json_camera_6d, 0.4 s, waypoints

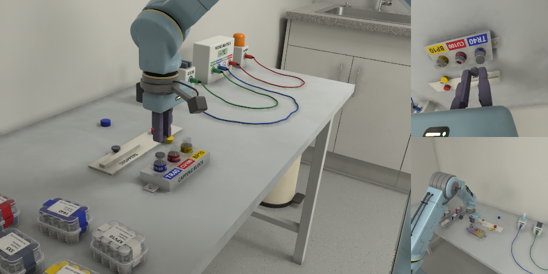R -85 -5 780, -6 91 42, -49 34 -80, 16. Camera 424, 6 -90 -42
{"arm": {"position": [-0.085, -0.005, 0.780], "rotation": [0.868, 0.252, -0.428, -0.494, 0.340, -0.800], "gripper": 0.016}}

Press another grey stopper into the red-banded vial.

{"arm": {"position": [-0.066, -0.001, 0.816], "rotation": [0.868, 0.251, -0.429, -0.494, 0.340, -0.800], "gripper": 0.000}}
